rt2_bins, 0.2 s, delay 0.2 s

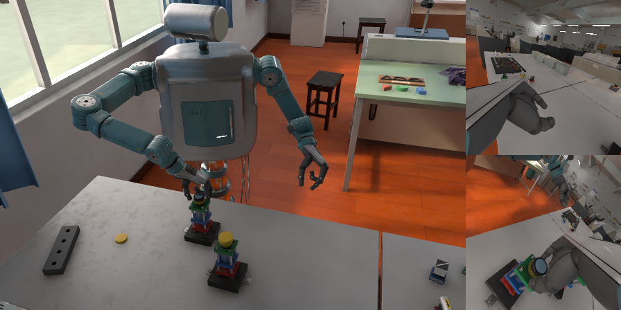R 444 -28 975, 0 -1 -100, 14 99 0, 29, tips 15 16 124, 15 78 126, 6 44 74. L 454 331 1019, 64 -45 -62, -58 -82 0, 11, tips 15 -28 124, 15 -66 125, 6 -44 74. Base. Camera 1403 99 1770, -84 -1 -55, 2 100 -4

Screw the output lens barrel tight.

0 127 128 128 128 128 204 176 128 128 128 128 128 128 128 128 128 128 128 128 128 128 128 223 128 128 128 128 128 128 128 128 128 128 128 128
